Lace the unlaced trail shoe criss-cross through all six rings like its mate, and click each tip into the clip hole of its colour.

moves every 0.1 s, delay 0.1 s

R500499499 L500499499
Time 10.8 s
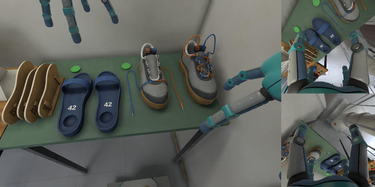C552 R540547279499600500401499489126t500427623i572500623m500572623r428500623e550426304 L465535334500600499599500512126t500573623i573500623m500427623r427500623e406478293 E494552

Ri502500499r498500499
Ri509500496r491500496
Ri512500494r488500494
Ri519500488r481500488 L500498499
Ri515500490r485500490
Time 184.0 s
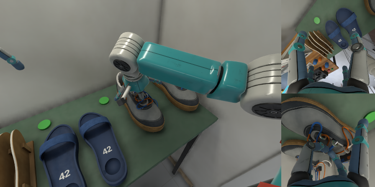C544 R497586348511592538466467588001t500493612i589500615m500508612r414500616e558539301 L421537303500600499580500559126t500573623i573500623m500427623r427500623e391480238 E464544

hold
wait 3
R500499500498495504500
R500500500496490508500
R500500499494489509500
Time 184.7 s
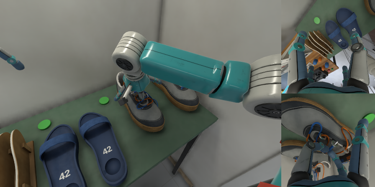C544 R496586348505593537463467587001t500493612i589500615m500508612r414500616e560539301 L421537303500600499580500559126t500573623i573500623m500427623r427500623e391480238 E464544

R500501499494489509500
R497500499494488508500
R496501499494489506500
R496501498497494502500
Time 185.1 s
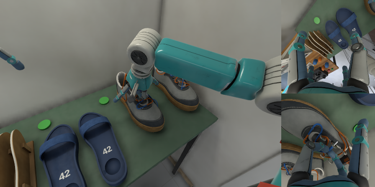C544 R495587347488595528452470582001t500493612i589500615m500508612r414500616e566539301 L421537303500600499580500559126t500573623i573500623m500427623r427500623e391480238 E464544

R496501497501500498500i503500498m500495497
R497501497502501497500t500501499i503500497m500498498r497500498
Rt500497499i503500497m500502499r493500495
Rt500494499i505500495m500505499r492500493
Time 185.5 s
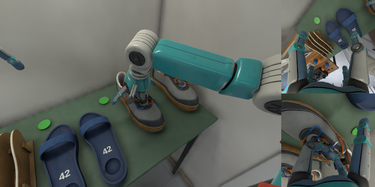C544 R494588347489596527450471581002t500493612i590500614m500508612r412500615e565539302 L421537303500600499580500559126t500573623i573500623m500427623r427500623e391480238 E464544

Rt500494499i506500495r493500494
Rt500495500m500504500
R500497499501500500500t500497500r498500498
R500493498504499497500t500499500r498500498
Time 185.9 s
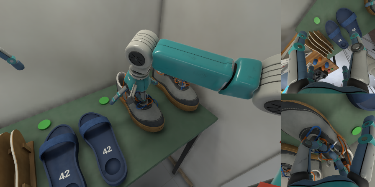C544 R494588347489596528450471581012t500487611i596500609m500512611r407500611e565538302 L421537303500600499580500559126t500573623i573500623m500427623r427500623e391480238 E464544

R500489497507498493500t500501500
R498488497510497490500r498500498
R496490497512496489500r496500496
R494492496512495489500
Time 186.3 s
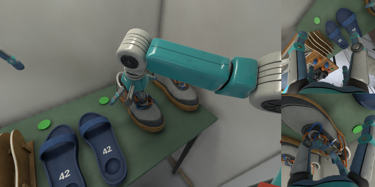C544 R493584346498592538443467576013t500487611i596500608m500513611r408500613e563538303 L421537303500600499580500559126t500573623i573500623m500427623r427500623e391480238 E464544

R494493496511496489500
R496495498508498493500
hold
hold
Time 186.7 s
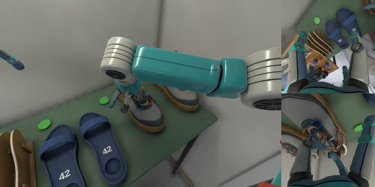C544 R491582346507586551436465568013t500487611i596500608m500513611r408500612e558537304 L421537303500600499580500559126t500573623i573500623m500427623r427500623e391480238 E464544

hold
hold
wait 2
R498502497499505498500
R496506496498511496500
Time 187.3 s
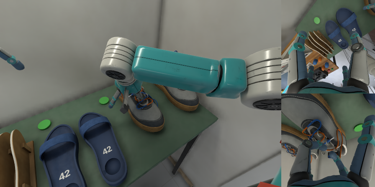C544 R491582345508586551436465569013t500487611i596500608m500513611r408500612e558537304 L421537303500600499580500559126t500573623i573500623m500427623r427500623e391480238 E464544

R494507496497513496500e476497499
R495507496497511497500
R497508498499506498500
R499509500500502499500
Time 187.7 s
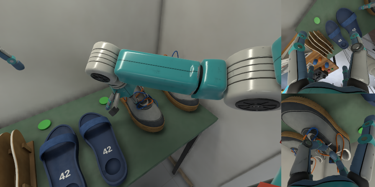C544 R489586344521587545447472580013t500487611i596500608m500513611r408500612e549537302 L421537303500600499580500559126t500573623i573500623m500427623r427500623e391480237 E464544

R500508501
R501505502
R501502501
hold
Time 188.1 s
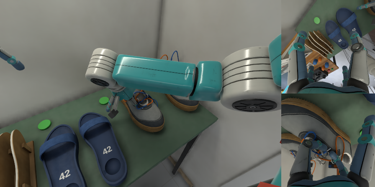C544 R489589344521587545447472580012t500487611i596500608m500513611r408500612e547537302 L421537303500600499580500559126t500573623i573500623m500427623r427500623e391480238 E464544

Rt500504500m500496500
hold
Rt500504500m500495500
Rt500504500m500495500
R502499500t500504501m500495500
